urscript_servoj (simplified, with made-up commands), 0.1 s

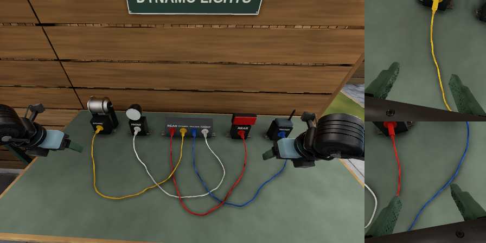R joints 121 64 -112 123 -114 66 -115, 482 -297 126, 42 1 -91, 1 -100 -1, 80. L joints 130 80 -120 117 -108 60 -138, 478 420 128, 43 0 -90, 0 -100 0, 80. Torso joints 464. Base. Camera 161 4 541, 76 4 -65, 6 -100 0
right: servoj([2.1198, 1.1183, -1.9491, 2.1540, -1.9902, 1.1517, -2.0065])
right: rq_move(70)
left: servoj([2.2753, 1.3912, -2.0982, 2.0410, -1.8829, 1.0525, -2.4009])
left: rq_move(69)
set_torso([0.464])
set_base([0.000, 0.000, 0.0000])

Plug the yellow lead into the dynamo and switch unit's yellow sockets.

right: servoj([2.1299, 1.2070, -1.9497, 2.1794, -1.9820, 1.1559, -2.0768])
left: servoj([2.2780, 1.4159, -2.0922, 2.0698, -1.8874, 1.0691, -2.3991])
set_base([0.000, 0.000, 0.0001])
